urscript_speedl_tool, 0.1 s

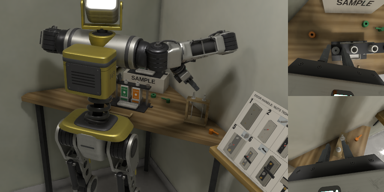R 282 648 1407, 68 72 12, 18 0 -98, 36. L -120 711 1612, 22 92 33, 83 0 -56, 35. Base. Camera 848, 2 45 89, 100 -5 0

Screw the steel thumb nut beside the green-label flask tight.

speedl(in_tool([0.000, 0.000, 0.000, 0.00, 0.00, 0.00]), a=5) # right
rq_move(171) # right
speedl(in_tool([-0.002, -0.002, 0.002, 0.01, -0.61, 0.02]), a=5) # left
rq_move(174) # left
set_base([0.000, 0.000, 0.00])
